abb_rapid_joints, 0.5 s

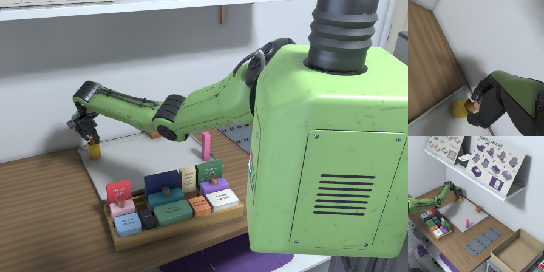R joints 41 38 45 -62 13, 567 -621 76, -22 -26 -94, 77 -63 0, 29, tips 15 25 124, 24 68 125, 6 69 125, -10 40 66. Torso joints 714. Base. Camera 185 410 662, 2 -88 -48, -100 -4 2
MoveAbsJ [41.5,38.0,45.2,-61.5,13.1], vmax, fine, tool0;
g_MoveTo 28.7;
Set_thumb [15.2,24.7,124.2];
Set_index [23.5,68.2,125.2];
Set_middle [6.3,68.6,125.3];
Set_ring [-10.2,40.1,66.1];
Set_torso [713.6];
Set_base [0.0,0.0,0.0];

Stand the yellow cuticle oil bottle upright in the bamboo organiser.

MoveAbsJ [41.6,38.0,45.0,-61.4,13.0], vmax, fine, tool0;
g_MoveTo 17.7;
Set_thumb [15.2,29.7,124.2];
Set_index [23.5,62.6,125.2];
Set_middle [6.3,61.3,125.3];
Set_ring [-10.2,40.2,65.7];
Set_base [-0.2,0.0,0.0];
